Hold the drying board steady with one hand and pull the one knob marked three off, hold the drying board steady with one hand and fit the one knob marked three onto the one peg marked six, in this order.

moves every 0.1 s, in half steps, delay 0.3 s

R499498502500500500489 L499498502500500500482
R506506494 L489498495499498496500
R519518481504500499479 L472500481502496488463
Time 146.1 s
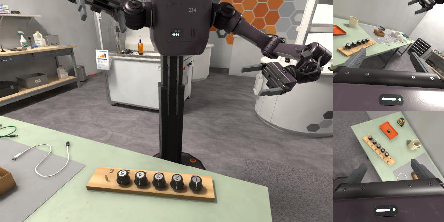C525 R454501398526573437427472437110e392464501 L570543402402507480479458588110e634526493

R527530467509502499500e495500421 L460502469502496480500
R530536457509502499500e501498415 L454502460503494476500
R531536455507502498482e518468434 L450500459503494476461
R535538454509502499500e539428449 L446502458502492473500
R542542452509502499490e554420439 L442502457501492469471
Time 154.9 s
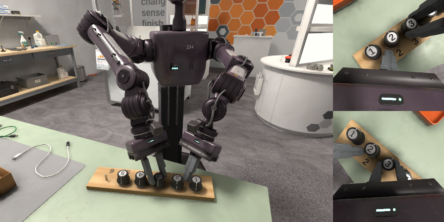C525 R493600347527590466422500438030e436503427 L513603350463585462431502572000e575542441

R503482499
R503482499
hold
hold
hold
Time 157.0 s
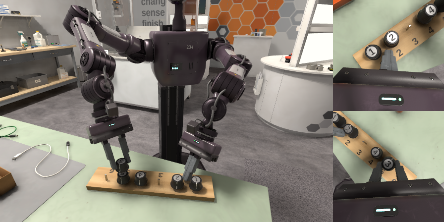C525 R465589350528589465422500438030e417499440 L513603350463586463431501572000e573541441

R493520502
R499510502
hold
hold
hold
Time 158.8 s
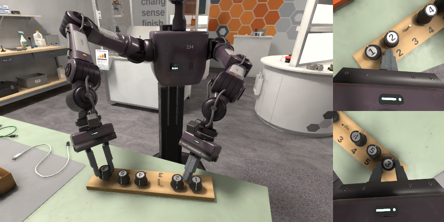C525 R455597351527590465422500438030e413502441 L513603350463586463431501572000e573541441

hold
hold
R502512501
R502520501
R503524499
R503526499
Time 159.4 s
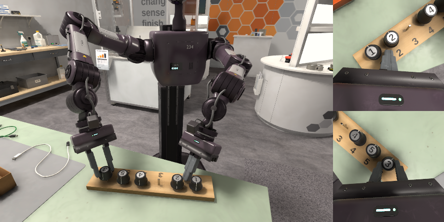C525 R455598351528590465422500438030e413503441 L513603350463585463431501572000e573541441

R501528498
R500526500
hold
hold
R500516500
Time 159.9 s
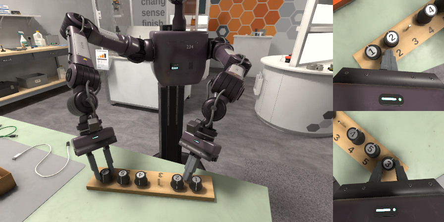C525 R455600351528589465422500438030e413504440 L513603350463585463431502572000e572541441

R500508500
R503500499
R503496499
R503494499
hold
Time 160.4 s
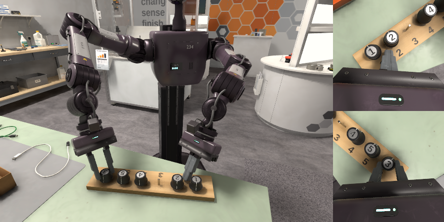C525 R455600351528589465422500438030e413504440 L513603350463585463431501572000e572541441

hold
R503494499498500499516
hold
hold
hold
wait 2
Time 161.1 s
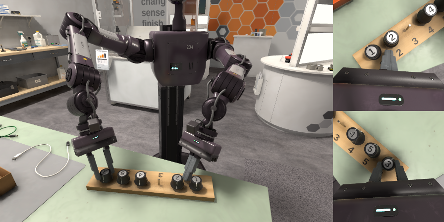C525 R455600351527590466422500438030e414503440 L513603350463586464431501572000e573541441

R499498502 L504520508
R499484502 L502514507
R501464504 L502500507
R502446507 L501482509
R503434516502500501540 L503454518502500501540
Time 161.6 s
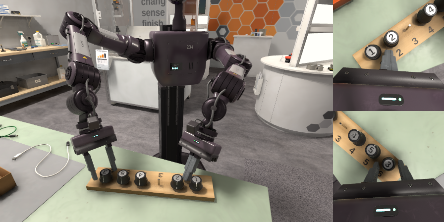C525 R455598350528589465422500438046e413503441 L513603350463586464431501572000e572541441

R504428528500500500540e490480524 L507426531500500500540
R505430537499500502540e482484530 L510418541500500500540
R503438543500500500540 L514420544500500500540
R503450545500500500540 L515430545500500500540
R503462545502500501540 L514446542500500500540
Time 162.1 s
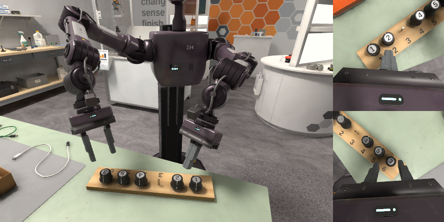C525 R455583354528589465422500438046e411497447 L514592354464586465431500572004e577538441

R504474533502500501537 L511466533500500500540e522484503
R503488516 L507486517502500501540e508482500
L503498505502502501540e494494498
L502502501500502500527e494496498
L501502503500500500500e496496499
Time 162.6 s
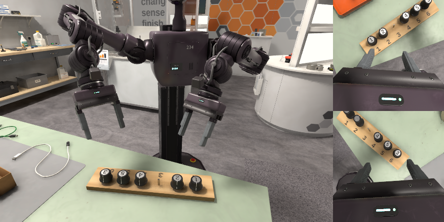C525 R456571364527590465422500438096e405495457 L517577363464586465431501572076e588533442

Le492500498
hold
hold
hold
hold
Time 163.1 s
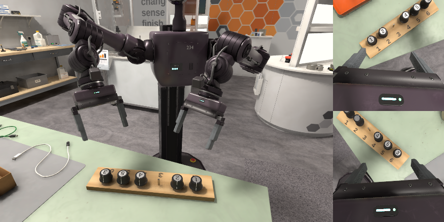C525 R456572364527590466422500438110e405495457 L517577363464587465431500572110e589532442

hold
hold
R500498506 L502498507
hold
L503498505
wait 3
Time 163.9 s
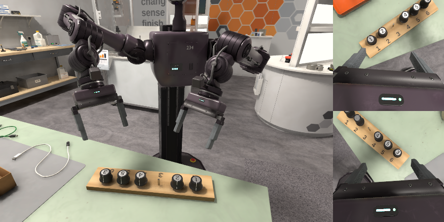C525 R456571364527590466422500438110e405495457 L517577364464587465431500572110e589533442

hold
hold
hold
hold
hold
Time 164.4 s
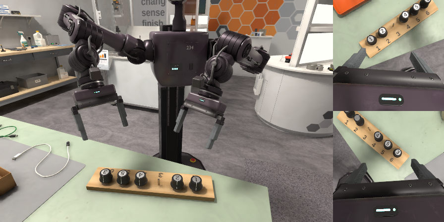C525 R456572364527590466422500438110e405495457 L517577364464587465431500572110e589533442

hold
hold
hold
hold
hold
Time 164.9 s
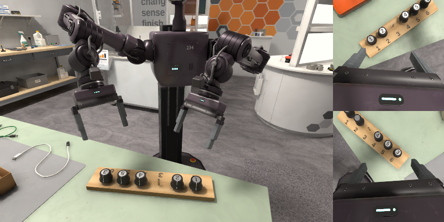C525 R456572364527590466422500438110e405495457 L517577364464587465431500572110e589533442

done
